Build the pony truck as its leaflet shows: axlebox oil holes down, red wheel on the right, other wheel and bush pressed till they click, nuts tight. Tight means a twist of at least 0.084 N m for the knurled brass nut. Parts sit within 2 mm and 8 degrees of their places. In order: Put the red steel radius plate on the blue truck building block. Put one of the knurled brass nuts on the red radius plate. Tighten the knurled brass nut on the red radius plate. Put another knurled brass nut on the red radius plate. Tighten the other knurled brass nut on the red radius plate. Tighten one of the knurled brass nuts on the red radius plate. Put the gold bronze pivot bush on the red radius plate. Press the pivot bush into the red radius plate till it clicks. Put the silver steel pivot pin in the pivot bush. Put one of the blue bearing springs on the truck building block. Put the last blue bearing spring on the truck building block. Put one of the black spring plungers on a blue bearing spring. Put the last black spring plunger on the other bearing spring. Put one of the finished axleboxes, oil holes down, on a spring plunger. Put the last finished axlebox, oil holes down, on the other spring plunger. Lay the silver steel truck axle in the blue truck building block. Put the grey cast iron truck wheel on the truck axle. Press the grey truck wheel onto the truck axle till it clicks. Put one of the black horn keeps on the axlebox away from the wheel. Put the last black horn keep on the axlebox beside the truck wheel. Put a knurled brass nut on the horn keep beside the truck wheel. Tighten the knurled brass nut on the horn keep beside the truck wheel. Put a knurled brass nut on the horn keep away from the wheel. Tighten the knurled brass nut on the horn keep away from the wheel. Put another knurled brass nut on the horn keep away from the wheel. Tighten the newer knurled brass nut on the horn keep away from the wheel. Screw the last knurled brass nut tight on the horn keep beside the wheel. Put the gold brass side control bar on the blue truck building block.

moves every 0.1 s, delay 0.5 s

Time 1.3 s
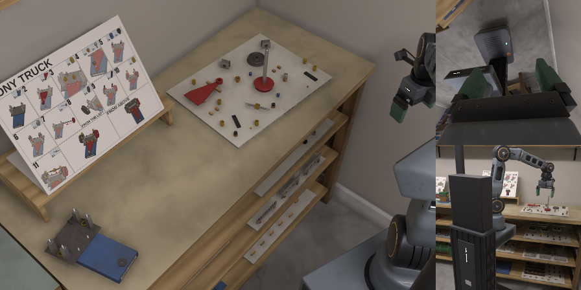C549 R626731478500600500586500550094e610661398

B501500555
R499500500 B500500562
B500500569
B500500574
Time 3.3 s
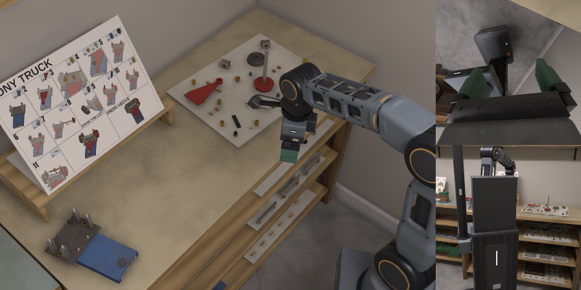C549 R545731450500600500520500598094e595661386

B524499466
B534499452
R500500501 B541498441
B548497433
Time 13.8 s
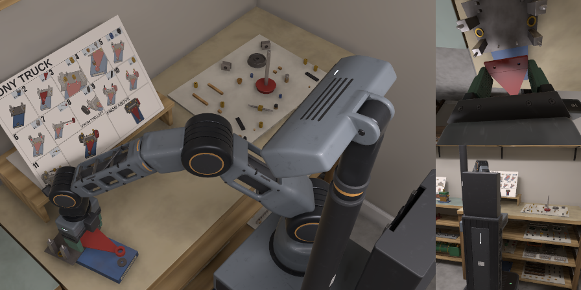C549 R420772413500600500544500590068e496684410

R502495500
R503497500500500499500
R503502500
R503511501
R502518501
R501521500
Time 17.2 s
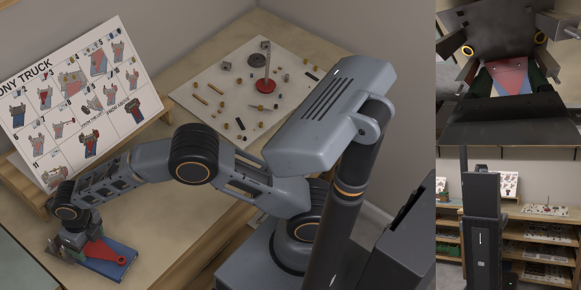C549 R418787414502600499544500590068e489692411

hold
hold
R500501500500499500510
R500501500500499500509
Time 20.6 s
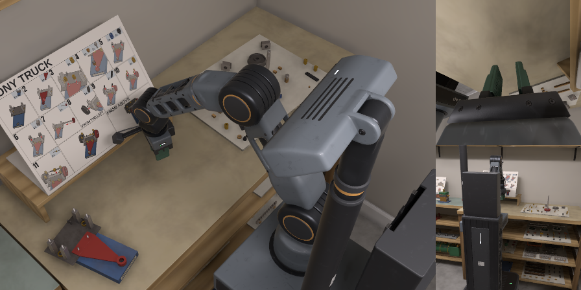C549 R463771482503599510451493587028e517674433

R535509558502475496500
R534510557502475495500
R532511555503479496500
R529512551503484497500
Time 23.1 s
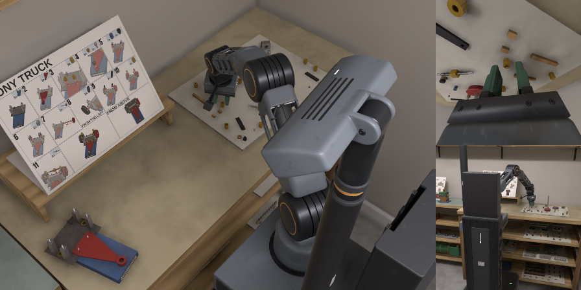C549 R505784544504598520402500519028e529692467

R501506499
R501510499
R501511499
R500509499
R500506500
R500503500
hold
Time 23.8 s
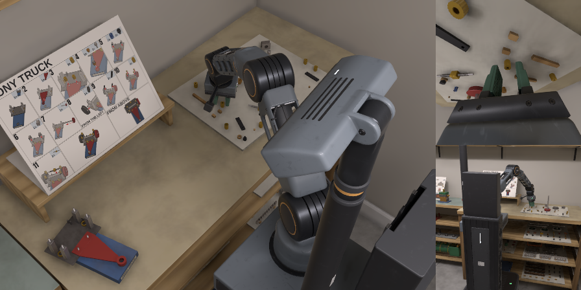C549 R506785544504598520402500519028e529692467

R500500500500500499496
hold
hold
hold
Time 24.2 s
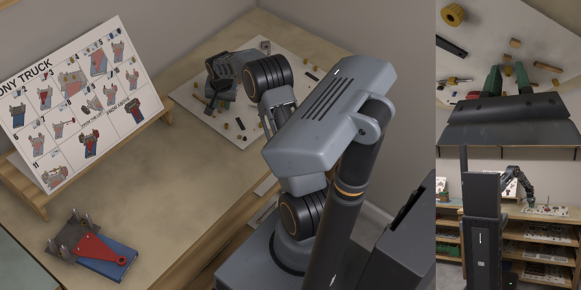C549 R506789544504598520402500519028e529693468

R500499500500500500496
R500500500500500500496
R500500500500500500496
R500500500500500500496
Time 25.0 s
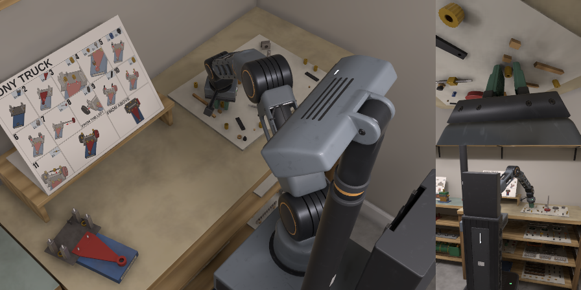C549 R506789544505598520402501520020e529694468

hold
R500500500500500500497
R500500500500500500497
R500500500500500500497
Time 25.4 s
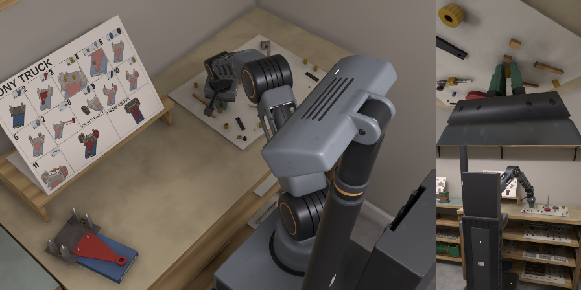C549 R506789544505598520402501520013e529694468

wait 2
R500497500
R500493499
R496487493
R490483486499502501500
R480480475499506501500
R471482465499510501500
R463483457499513500500
R460485454498516500500
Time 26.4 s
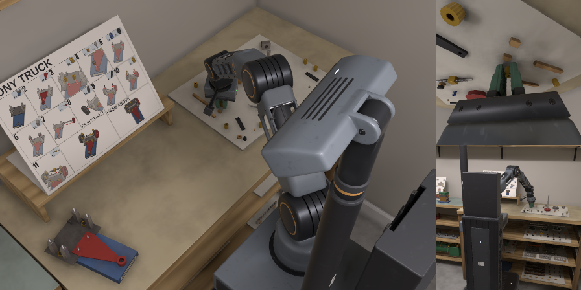C549 R506788544505598520402501520012e529693467

R459486452498518501500
R459487451498518501500
R460488450499518501500
R460489450499518500500
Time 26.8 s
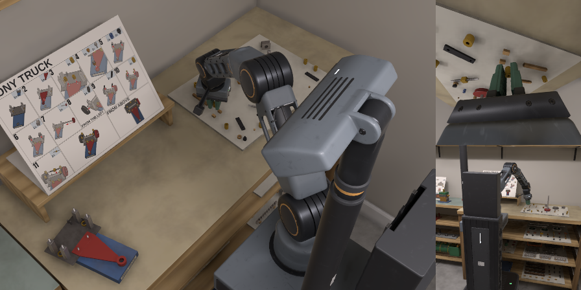C549 R498781534505598519404499527012e527686460

R461489449499518500500
R462489448499518500500
R463491447499518500500
R463491446499518500500
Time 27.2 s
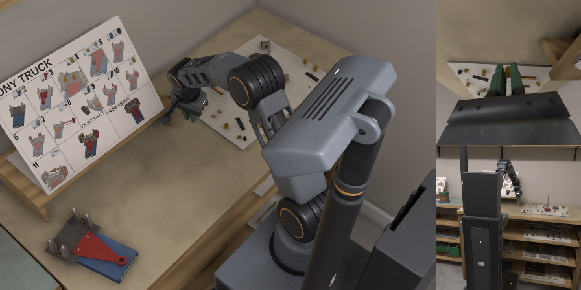C549 R481774514508598515413499550012e520680449

R464492446499518500500
R465493445499518500500
R466495445499518500500
R466495444500518500500
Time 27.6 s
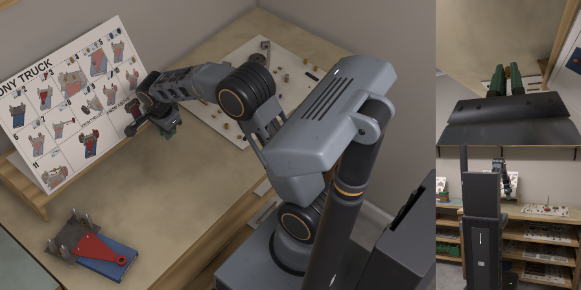C549 R464770493512599512429499571012e514678440

R467497444500518499500
R467499443500518499500
R468502444500517499500
R468504445500516499500
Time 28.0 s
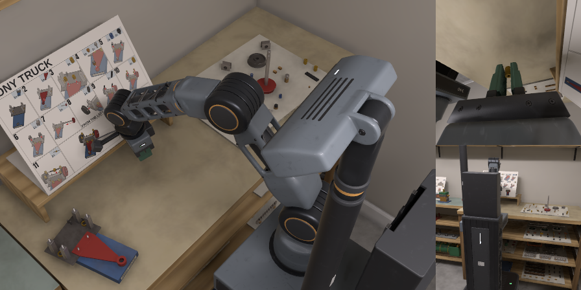C549 R449766470515599509450500586012e508678431

R470509451500513499500
R472513458500509499500
R477518470499505500500
R482521481
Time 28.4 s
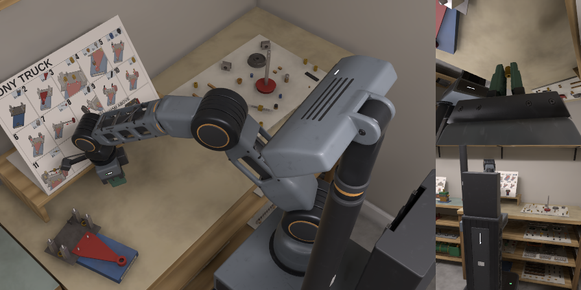C549 R435765447517598505474500597012e501681423

R489523491
R494523497
R498518500500500500500
R499512500
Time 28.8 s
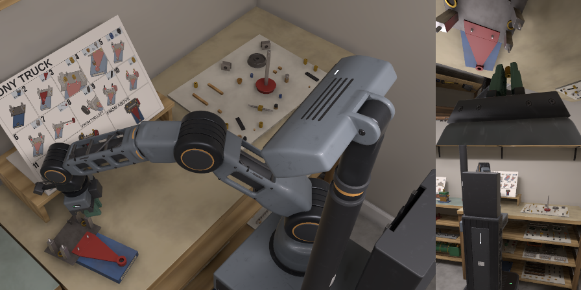C549 R422768426520598502493499600012e491690415

R500506500
hold
hold
hold
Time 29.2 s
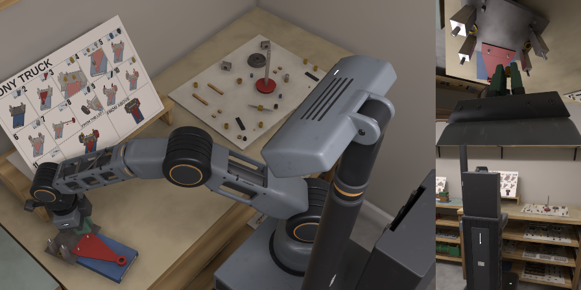C549 R417777421520598501495500600012e486698413

hold
R500501500
R500503500
R501506500500500501500
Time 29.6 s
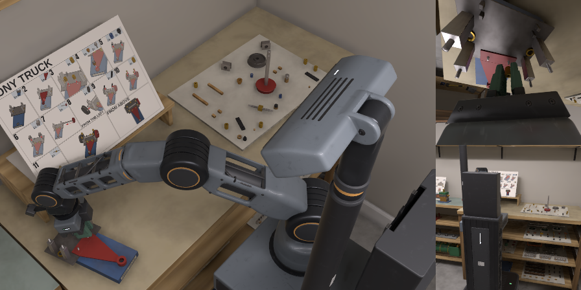C549 R417781421520598501495500600012e485699413

R501507500
R500506500
R500505500
R500504500
R500505500500501500500
R500502499500504500500
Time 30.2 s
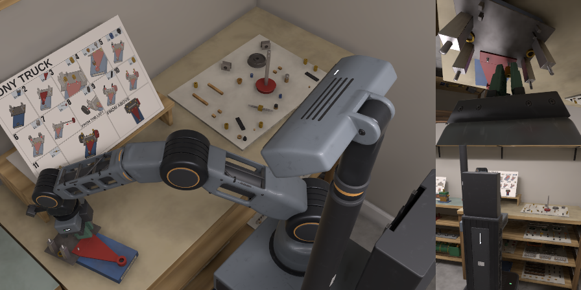C549 R417782421520598501495500600012e485700413

R500501499500509500500
R500501499500516500500
R500501500500521500500
R500501500500523500500
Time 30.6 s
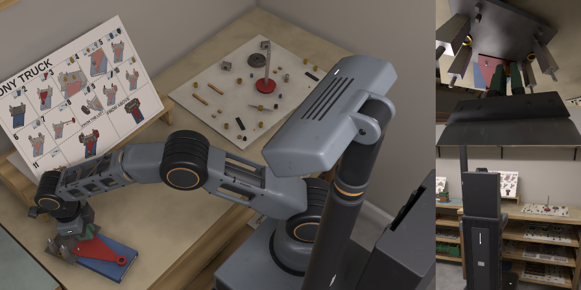C549 R417784421519598501495500600012e484700413

R500501500500523500500
R500501500500519500500
R500501499500514500500
hold
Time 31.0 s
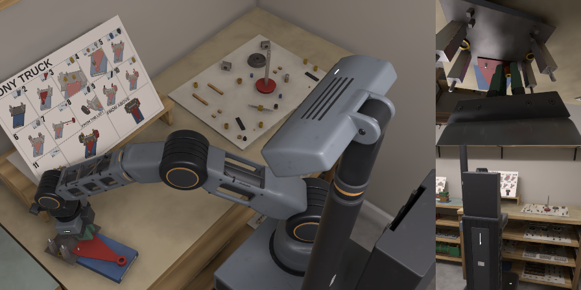C549 R417784421519598499507499600012e484700414

hold
hold
R500501499500501500504
hold
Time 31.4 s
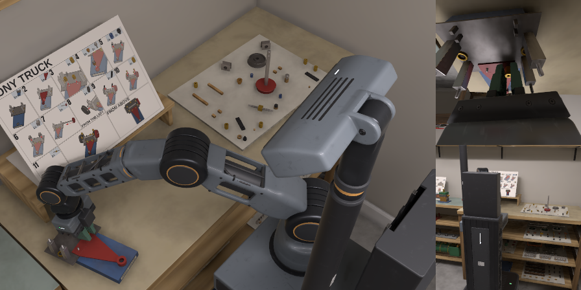C549 R417784421518598493537500593012e485700415

hold
hold
hold
R500500501
hold
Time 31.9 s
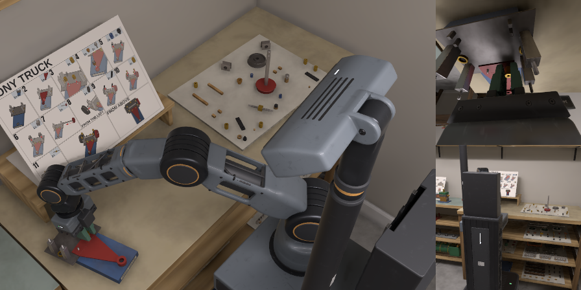C549 R417784421518598492543499590012e485700415

hold
hold
R500499500500493500500
R500499500500486500500
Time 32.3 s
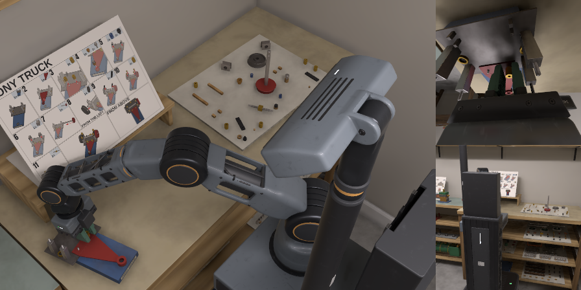C549 R417785421517598492543499590016e485700415

R500500500500483500500
R500500500500484500500
R500500498500489500500
R501500496
R507498495
R514497495
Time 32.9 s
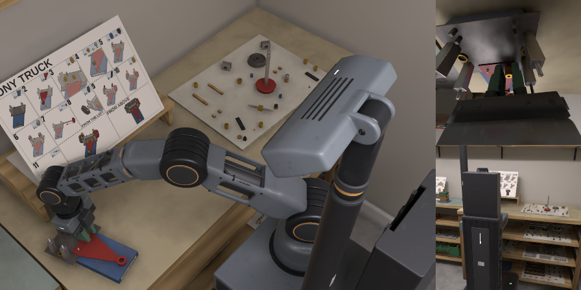C549 R417785421518598493537500593016e484700415

R513497500
R504499505
R486503509
R472506508
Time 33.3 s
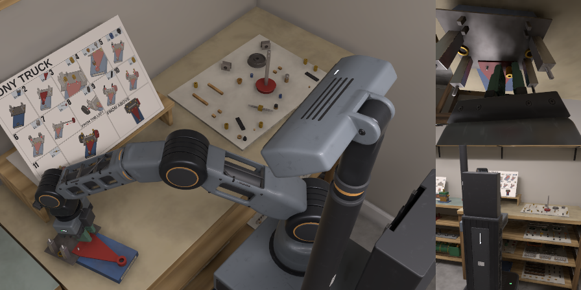C549 R417785420519598497519499598016e484700414

R476506502
R492503495
R514496491
R528493492
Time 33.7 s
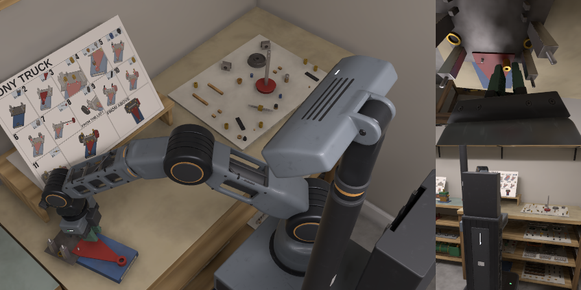C549 R421784420519598497519499598016e487697414

R524494497
R509497504
R487503509
R473506508
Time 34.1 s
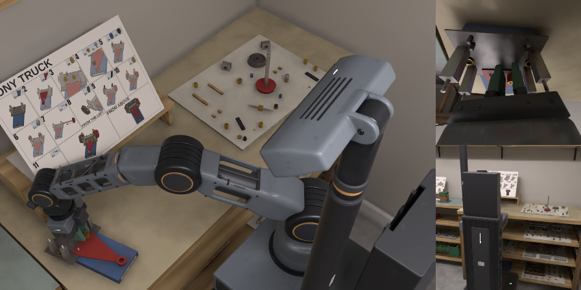C549 R413786421519598497519499598017e482705414

R476506502
R491503496
R514497491
R528494492
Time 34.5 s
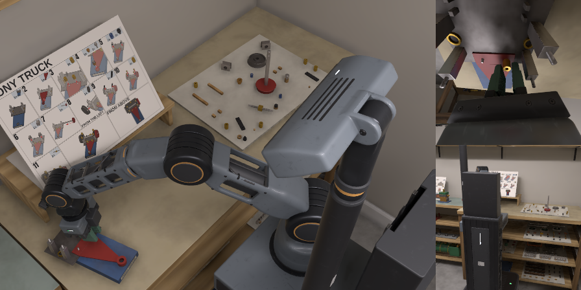C549 R421784420519598497519499598016e487697414

R524494497
R509496504
R487502509
R473506508
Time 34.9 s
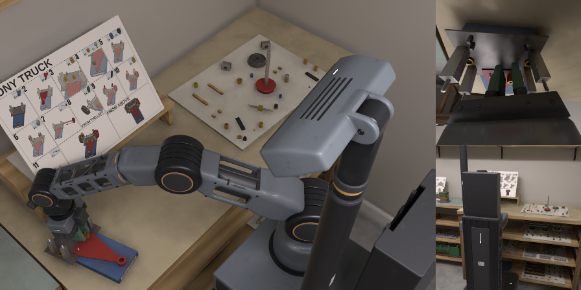C549 R413786421519598497519499598016e482705414

R477506502
R491503496
R513497491
R528494492
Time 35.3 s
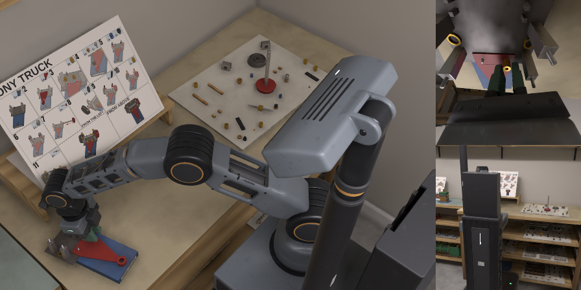C549 R421784420519598497519499598016e487697414

R525494497
R509497504
R486502509
R473506508
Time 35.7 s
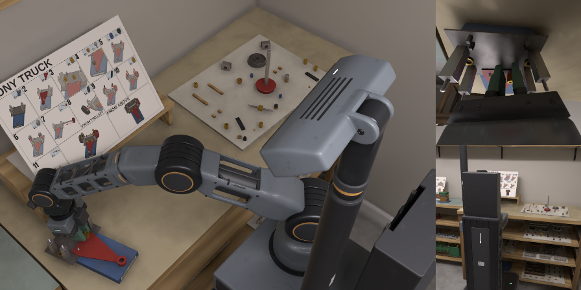C549 R413785421519598497519499598016e482705414

R477506503
R492503496
R513497491
R527493492
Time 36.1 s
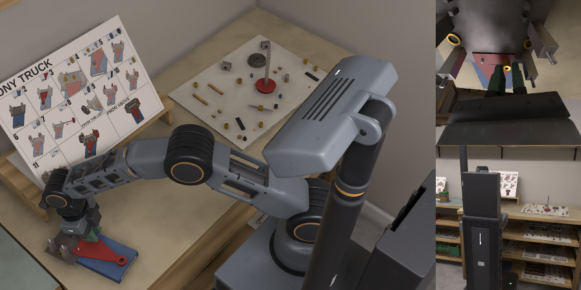C549 R421784420518598497519499598016e487697414

R524494497
R509497504
R487502509
R473506508
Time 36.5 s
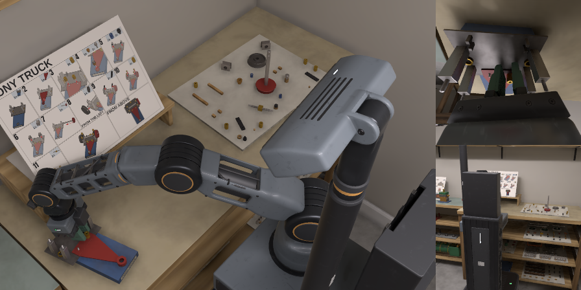C549 R413786421519598497519499598016e482705414

R478506505
R493503500
R507499497
R513497496
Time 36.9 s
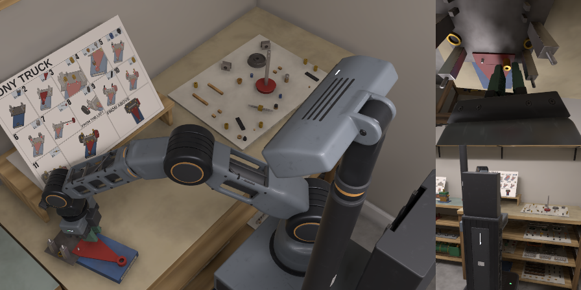C549 R421784420518598497519499598016e487697414

R509498497
R503499499
hold
hold
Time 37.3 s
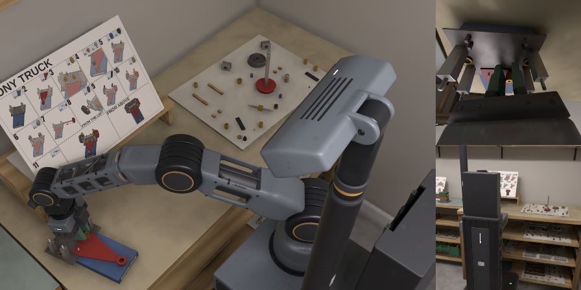C549 R413785422519598497519500598016e482705415

hold
hold
hold
hold
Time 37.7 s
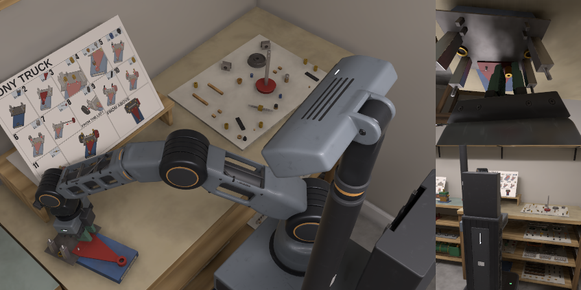C549 R417785421519598497519499598016e484701414

hold
R500500498
R501500495
R508498494
R515497495
R513496499
R504498505
R486502509
R473506508
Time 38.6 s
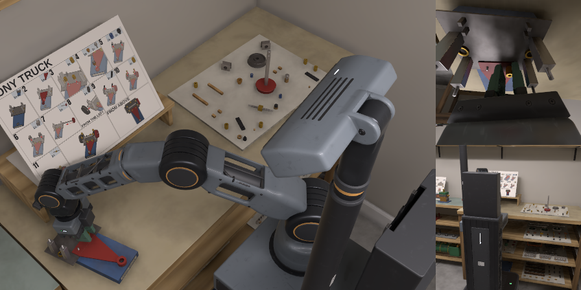C549 R417785420519598497519499598017e484701414

R476506502
R492503495
R514496491
R528494492
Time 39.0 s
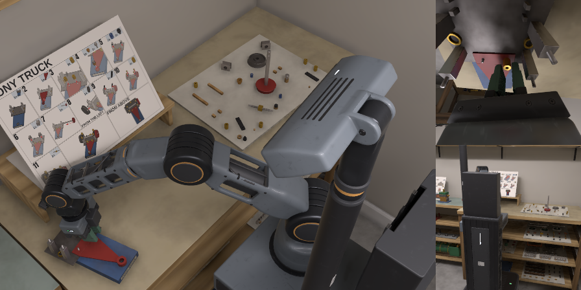C549 R421784420519598497519499598016e487696414

R524494497
R509497504
R487502508
R473506507
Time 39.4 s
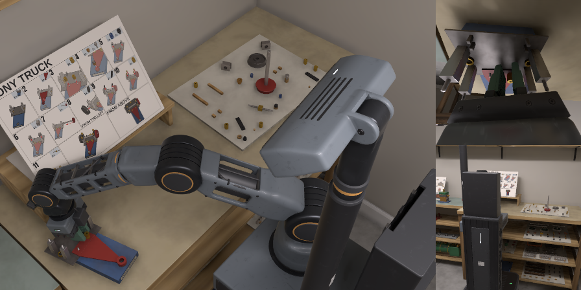C549 R413785421519598497519499598017e482705414

R476506502
R492503495
R514496491
R528493492
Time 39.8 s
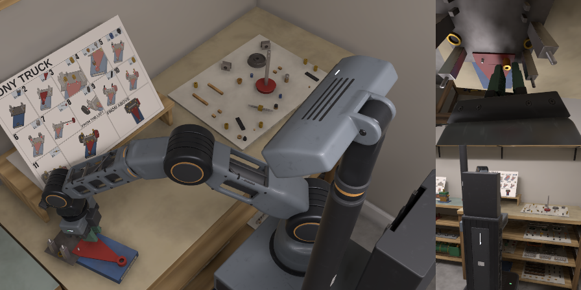C549 R421784420518598497519499598016e487696414

R525494497
R510498504
R487503509
R473506508
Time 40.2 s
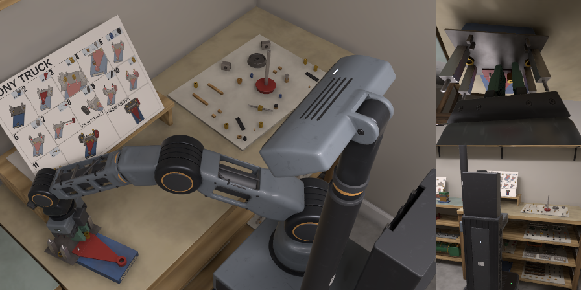C549 R413786421519598497519500598016e482705414

R477505502
R491503496
R513497491
R528494492
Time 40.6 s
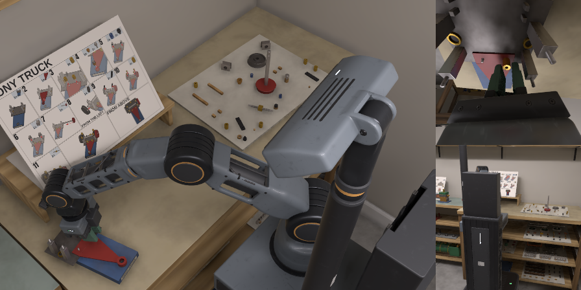C549 R421784420518598497519499598016e487696414

R524494497
R509498504
R487503509
R473506508
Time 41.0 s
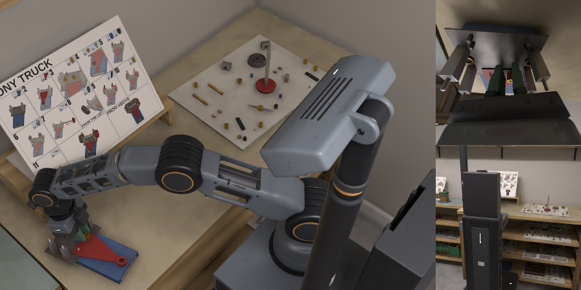C549 R413785421519598497519500598016e482705414

R478505505
R493503500
R506498496
R512497496
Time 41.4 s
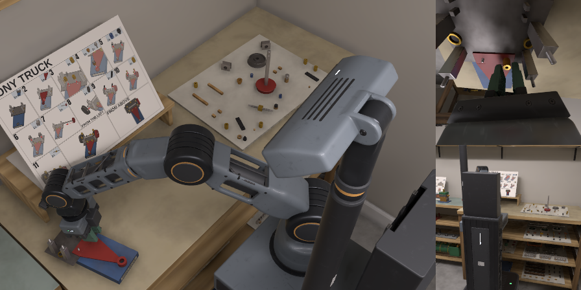C549 R421784420519598497519499598016e487696414

R509498498
hold
R500500500
hold
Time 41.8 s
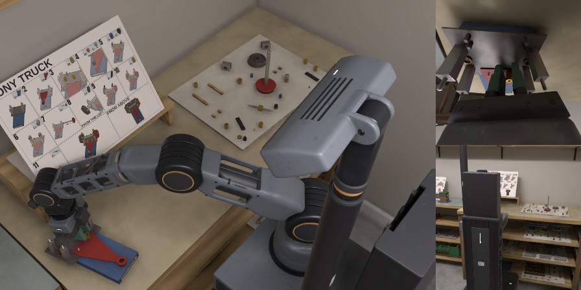C549 R414785422519598497519500598016e482705415

hold
R500500500500497500500
R500500500500493500500
R500500500500488500500
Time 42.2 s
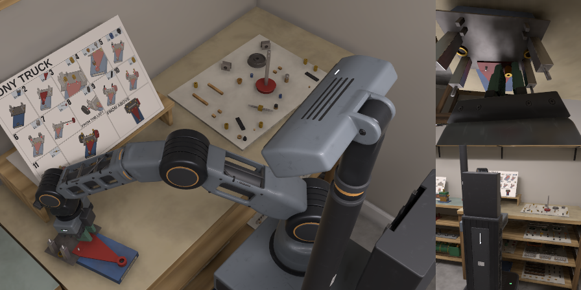C549 R417785421519598497519499598016e484701414

R500500500500485500500
R500500499500486500500
R501500500500490500484
R501500500500495500500
hold
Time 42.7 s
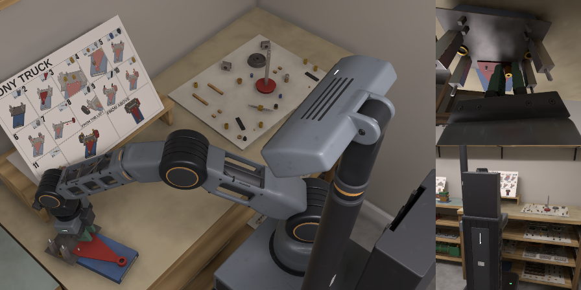C549 R417785421519598498515499599016e484701414

hold
hold
hold
R500499500500501500500
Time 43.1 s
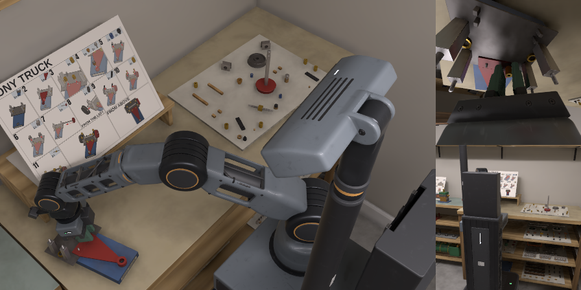C549 R417785420519598501496499600016e484700413

R500499500500504500500
R500499500500509500500
R500499500500516500500
R500499500500522500500
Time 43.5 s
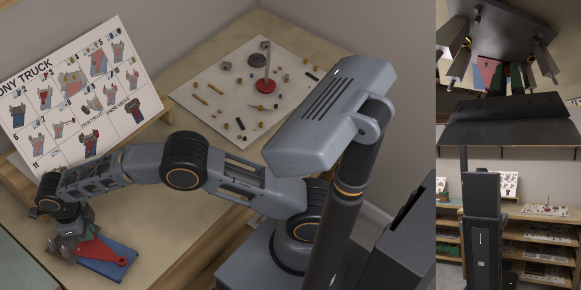C549 R417785421519598502494499600012e484700413

R500499500500524500500
R500500500500523500500
R500500500500518500500
R500500500500513500500
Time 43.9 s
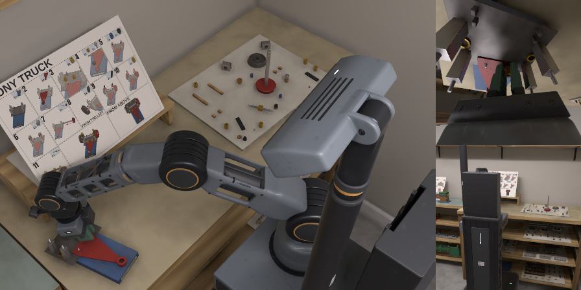C549 R417785421519598501500499600012e484700413

R500500500500507500500
hold
hold
R500500500500501500510
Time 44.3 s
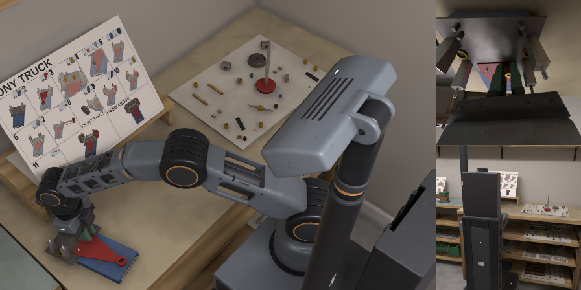C549 R417785421519598494532500595012e484700415

R500500500500501500505
hold
hold
hold
